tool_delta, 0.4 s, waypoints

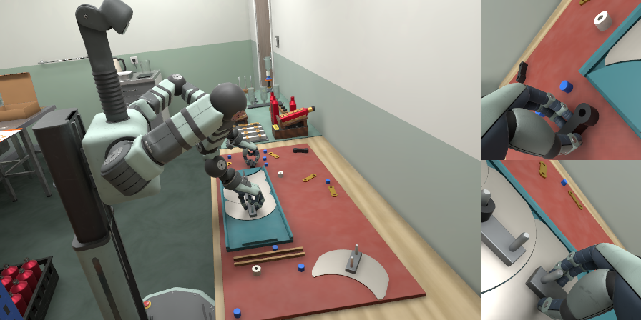R -23 594 884, 0 100 4, 100 0 10, 23, tips 12 20 105, 20 56 106, 5 56 106, -8 36 47. L -14 606 1243, 0 100 0, -98 0 -18, 16, tips 13 -25 105, 20 -54 106, 6 -54 106, -8 -33 55. Base. Camera 1434, -4 43 90, 99 10 0

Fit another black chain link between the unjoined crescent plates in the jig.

R500499498500500500511t500494500i500507500m500507500r500500502 L500501503500500500484t501486496i499507499m499507498r500500499 B500500500
